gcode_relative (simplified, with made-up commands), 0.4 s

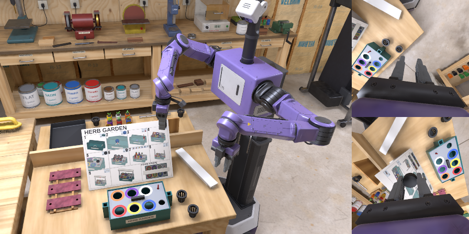R 531 54 326, 0 0 -100, 56 83 1, 34. L 427 381 315, 0 0 -100, -38 93 0, 30. Base. Camera 1006 1028 1152, -39 -71 -59, -89 46 4

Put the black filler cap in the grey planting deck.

T1 G91 G1 X0.0 Y1.4 Z-0.2 A0.0 B0.0 C0.0 S24.0
T2 G91 G1 X-0.6 Y1.7 Z0.4 A0.0 B0.0 C0.2 S30.5
M100 (base) 74.1 7.1 11.2
